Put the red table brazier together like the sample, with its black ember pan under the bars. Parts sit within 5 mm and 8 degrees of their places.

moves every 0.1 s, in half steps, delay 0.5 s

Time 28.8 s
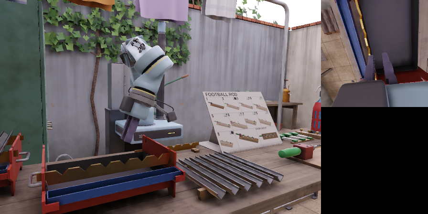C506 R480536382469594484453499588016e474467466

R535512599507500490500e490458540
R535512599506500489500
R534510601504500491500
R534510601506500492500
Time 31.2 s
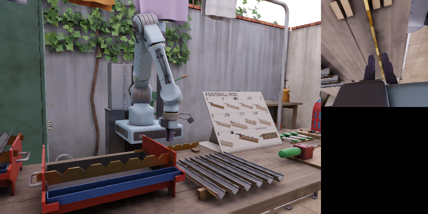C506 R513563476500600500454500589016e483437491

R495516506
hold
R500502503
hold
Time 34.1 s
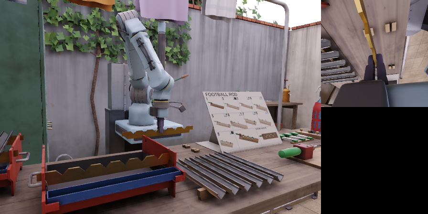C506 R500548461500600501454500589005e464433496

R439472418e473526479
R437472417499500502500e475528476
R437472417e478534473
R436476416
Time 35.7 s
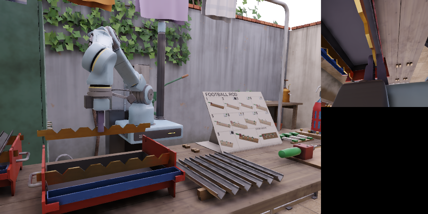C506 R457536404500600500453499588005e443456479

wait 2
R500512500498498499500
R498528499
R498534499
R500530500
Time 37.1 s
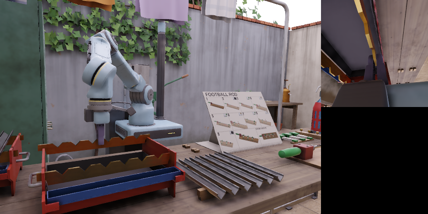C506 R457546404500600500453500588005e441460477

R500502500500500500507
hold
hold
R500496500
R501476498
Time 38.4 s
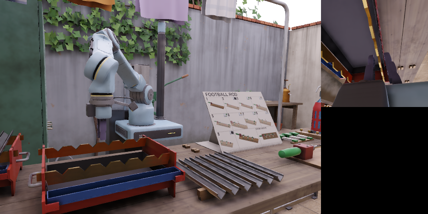C506 R459540404500600500453500588026e443458478

R540500503490464503500
R545504504492466504500
R552504507492464504500
R562506507490464503500e514498498
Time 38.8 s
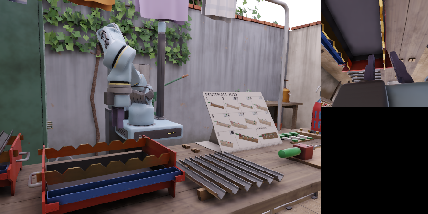C506 R471533405500600497444502583033e449453480

R568508509490464503500
R568508509490466503500
R571508509490466503500
R574508509490464503500
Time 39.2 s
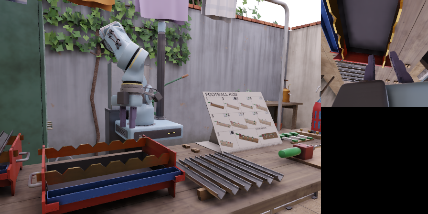C506 R480534406499599490424506565033e451450481

R574510509490464503500
R573510510490464503500
R571508509490464503500e526508489
R568508509490466503500e524510488
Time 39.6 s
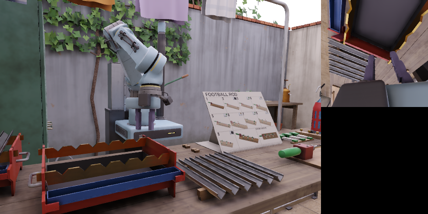C506 R495535408500598483409508541033e456450480

R564510508492466504500
R557510508490464503500
R549510505490464503500
R542510504490466503500
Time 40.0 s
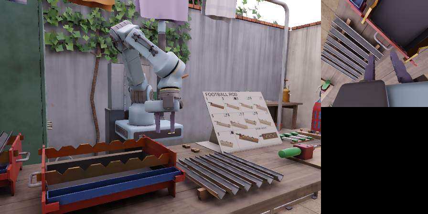C506 R511537410504597476401507514033e463450479

R539512505492466501500
R534514505493468502500
R532518504493472502500
R550536508494482501500e529526482
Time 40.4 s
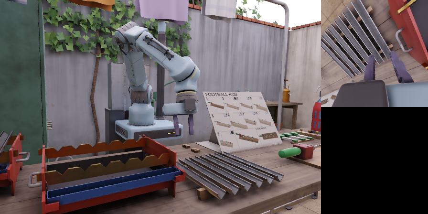C506 R525539412509595471401505486033e468452476

R566560510e551540473
R555578507e553546473
R532578504e541544476
R512550501e521528486
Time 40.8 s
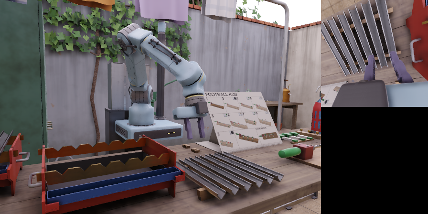C506 R534542413515594468408501461033e471454474

Re506508495
R499498502
hold
R501504498
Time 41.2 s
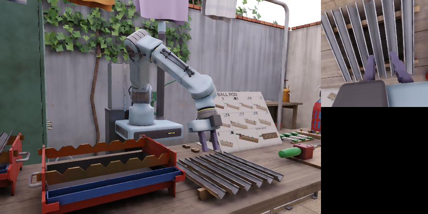C506 R546554415517593467411500453033e480462470

R504516495
R506532489
R504534488
R502526491
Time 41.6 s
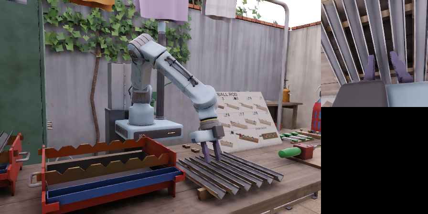C506 R547560415517593467411500454033e482465468

R501512496
hold
hold
hold
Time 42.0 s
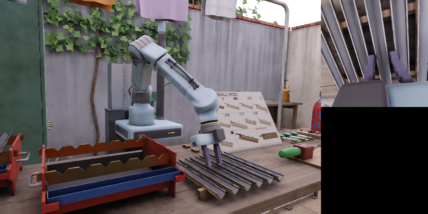C506 R548564414517593467411500454033e484468466

hold
R498500499
hold
R498502499
hold
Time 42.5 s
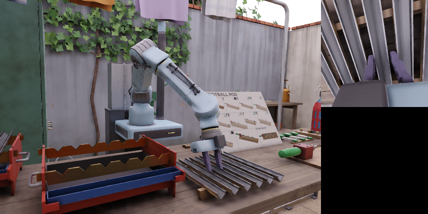C506 R548568413517593467411500454033e485471465

hold
R498500499500500500467
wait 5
R498490499
R500472500
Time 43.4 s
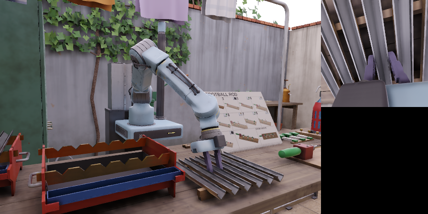C506 R548568412517593467411500454029e485471465

R499448502
R496424499e477464517
R484410495
R466406489
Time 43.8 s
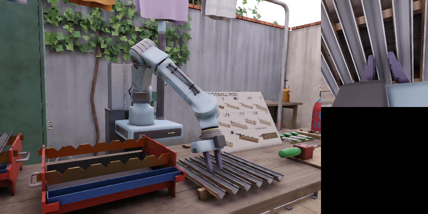C506 R548568412517593467411500454028e485471465

R446416482
R425428473
R413452469502498501500e432486513
R403470466e430500507
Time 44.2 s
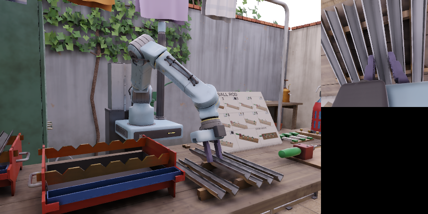C506 R547557412517593467411500454028e482465468

R398488465503500500500e432506503
R397496464e435510503
R399500464502500501500e439514504
R395500463e442518504
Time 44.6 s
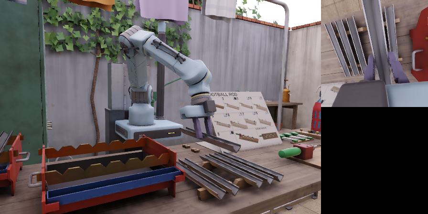C506 R536539408517593467411500454028e471456473

R394500464e444520505
R397500464e448522503
R397500464502500501500e452526501
R397500464e457528500
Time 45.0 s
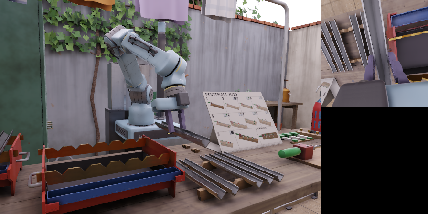C506 R514535401517593469412501453028e456457475

R398500465e460528500
R398500465502502501500e465532496
R397500464
R395502463502500501500
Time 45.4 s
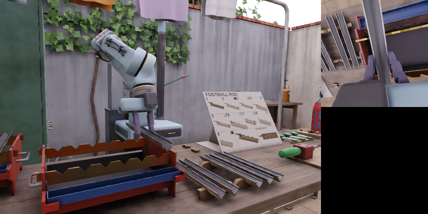C506 R491535393517594469412500453028e443461476

R403508466
R416516471
R437516477
R473508489
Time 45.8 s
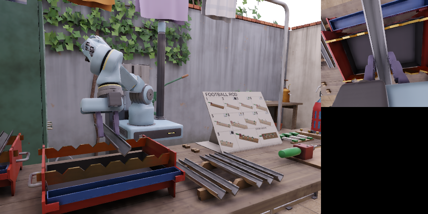C506 R468535385516594471412501453028e434468475

hold
R502498501
hold
R500504500
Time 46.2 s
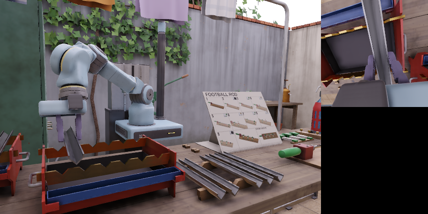C506 R447537378516595472412501453028e430477473

R502516501
R502526501500498500500
R500526500
R500522500
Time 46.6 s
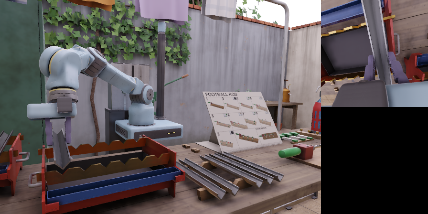C506 R443538377515595472412500453028e430479472

R500520500
R500514500
R500506500
hold
